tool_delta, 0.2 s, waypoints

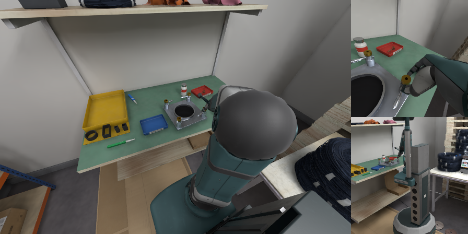R 192 500 560, -33 87 38, 75 0 66, 19, tips 16 23 124, 15 70 125, 6 44 66. Base. Head -26 46. Camera 593, 0 72 70, 100 0 0

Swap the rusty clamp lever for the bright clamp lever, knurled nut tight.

R500501500500498498508t500491500i500510500m500500506
